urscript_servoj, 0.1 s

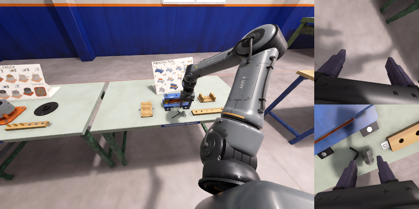R joints 19 133 -68 107 -41 31 -11, 148 -678 959, -2 6 -100, -99 -12 2, 47. L joints 40 29 -52 91 -72 -40 -77, 503 96 744, 23 -25 -94, -36 -92 16, 94. Torso joints 368. Base. Head -73 43. Camera 184 -79 1507, 21 -70 -68, -96 -29 0
servoj([0.3315, 2.3233, -1.1804, 1.8598, -0.7239, 0.5480, -0.1901]) # right
rq_move(128) # right
servoj([0.6921, 0.5026, -0.9154, 1.5802, -1.2514, -0.6998, -1.3492]) # left
rq_move(0) # left
set_torso([0.368])
set_base([0.000, 0.000, 0.0000])
set_head([-1.2782, 0.7516])

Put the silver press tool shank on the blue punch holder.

servoj([0.3348, 2.3175, -1.2090, 1.8694, -0.6897, 0.5421, -0.2640]) # right
servoj([0.6926, 0.5018, -0.9155, 1.5795, -1.2512, -0.7001, -1.3493]) # left
set_base([0.000, 0.000, -0.0001])
set_head([-1.2756, 0.7525])
